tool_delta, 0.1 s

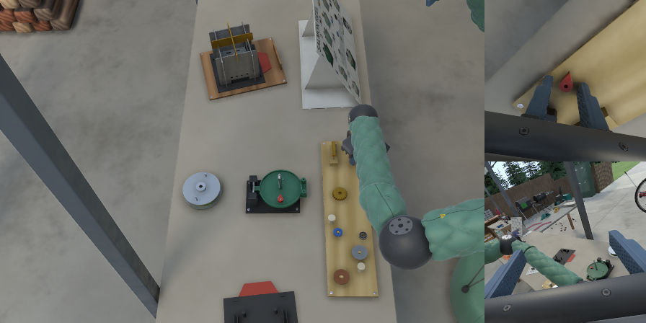R 335 923 1092, -74 7 -66, -66 12 75, 110. L 226 1460 947, 0 100 0, -83 0 -56, 33. Camera 1484, -9 83 55, 99 10 0

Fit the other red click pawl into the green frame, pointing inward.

R500500500500500500500 L500500500500500500480
